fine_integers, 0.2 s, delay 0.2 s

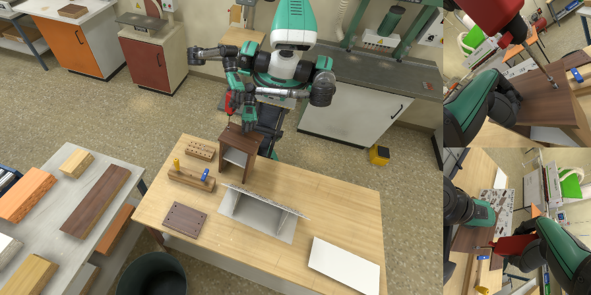R 444 -168 509, 36 -19 -91, 49 87 1, 35, tips 12 21 124, 25 70 125, 6 73 125, -13 64 121, -27 66 109. L 444 -91 335, 32 6 -95, -92 -23 -32, 0, tips 21 -44 80, 17 -49 125, 6 -44 75, -10 -40 66, -22 -39 60. Base. Camera 1208 29 1209, -58 -18 -80, -33 94 3
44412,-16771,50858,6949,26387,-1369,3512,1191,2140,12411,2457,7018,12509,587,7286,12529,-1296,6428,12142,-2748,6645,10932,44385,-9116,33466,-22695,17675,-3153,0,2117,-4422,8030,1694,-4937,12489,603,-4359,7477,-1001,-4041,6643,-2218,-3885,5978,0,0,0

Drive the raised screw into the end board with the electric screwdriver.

44406,-16925,50592,6978,26439,-1472,2030,2502,7442,9511,1997,4026,11315,439,5282,11918,-1216,6285,12146,-2740,6629,10930,45031,-8853,31334,-22806,17761,-2673,0,2202,-4479,7996,1525,-6104,12731,605,-4359,7469,-993,-4064,6637,-2213,-3887,5970,6,14,2
